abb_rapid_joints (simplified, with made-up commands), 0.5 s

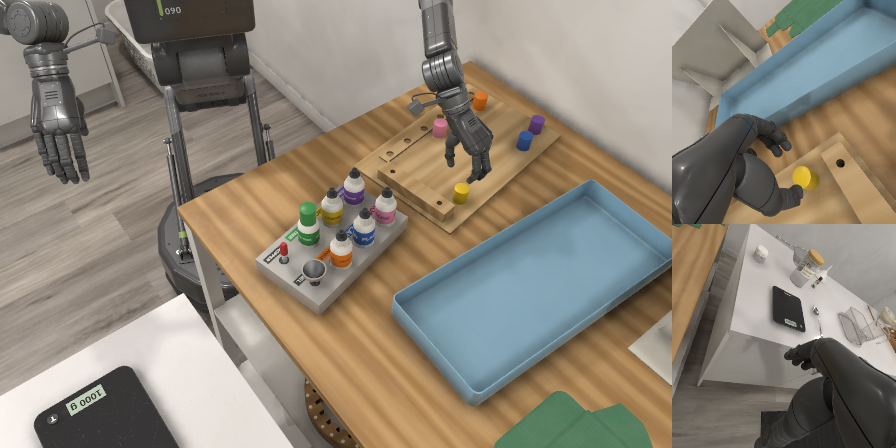R joints 120 51 -105 106 -102 71 -123, 518 -219 317, 0 0 -100, 100 0 0, 96, tips 15 -12 123, 21 106 124, 4 106 125, -13 107 122, -28 104 102. L joints 81 74 -91 87 57 -54 57, 516 526 114, 0 -1 -100, -86 -51 1, 44, tips 15 -17 124, 24 -76 125, 6 -76 125, -10 -40 66, -22 -39 59. Torso joints 312. Base. Camera 1396 43 1081, -62 14 -77, 22 98 0
T_ROB_R: MoveAbsJ [119.7,50.9,-104.5,105.6,-101.6,71.0,-122.6], v10, fine, tool0;
T_ROB_R: g_MoveTo 96.0;
T_ROB_R: Set_thumb [15.0,-12.0,123.1];
T_ROB_R: Set_index [21.1,105.6,124.2];
T_ROB_R: Set_middle [4.0,106.3,125.3];
T_ROB_R: Set_ring [-12.5,106.7,121.6];
T_ROB_R: Set_little [-28.1,104.4,102.2];
T_ROB_L: MoveAbsJ [80.8,74.1,-90.9,86.8,57.1,-54.3,56.8], v10, fine, tool0;
T_ROB_L: g_MoveTo 44.2;
T_ROB_L: Set_thumb [15.2,-17.2,124.1];
T_ROB_L: Set_index [23.8,-76.3,125.4];
T_ROB_L: Set_middle [6.4,-76.5,125.3];
T_ROB_L: Set_ring [-9.8,-40.1,66.0];
T_ROB_L: Set_little [-21.6,-39.3,59.0];
Set_torso [311.6];
Set_base [0.0,0.0,0.0];

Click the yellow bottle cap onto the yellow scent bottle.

T_ROB_L: MoveAbsJ [77.3,73.8,-91.6,84.2,55.5,-49.6,57.6], v80, fine, tool0;
T_ROB_L: Set_thumb [15.2,-16.8,123.9];
T_ROB_L: Set_index [23.8,-76.2,125.4];
T_ROB_L: Set_middle [6.4,-76.4,125.3];
T_ROB_L: Set_ring [-9.8,-40.0,65.6];
T_ROB_L: Set_little [-21.3,-39.3,58.4];
